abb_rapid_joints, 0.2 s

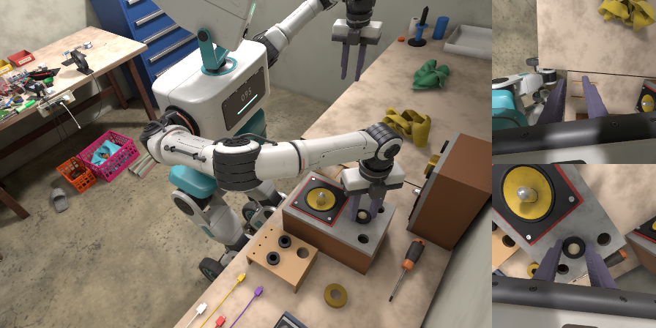R joints 110 13 -114 73 -65 78 104, 529 -65 142, 0 0 -100, 77 64 0, 43. L joints 138 67 -105 116 -60 108 -31, 335 310 297, 0 0 -100, 99 12 0, 31. Torso joints 270. Base. Camera 607 -577 853, -46 52 -72, 82 55 -12
T_ROB_R: MoveAbsJ [110.5,12.8,-114.3,73.3,-64.6,78.3,104.0], vmax, fine, tool0;
T_ROB_R: g_MoveTo 43.1;
T_ROB_L: MoveAbsJ [137.6,67.1,-104.7,116.2,-60.1,108.3,-31.5], vmax, fine, tool0;
T_ROB_L: g_MoveTo 31.3;
Set_torso [269.6];
Set_base [0.0,0.0,0.0];

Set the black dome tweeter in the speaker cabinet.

T_ROB_R: g_MoveTo 54.1;
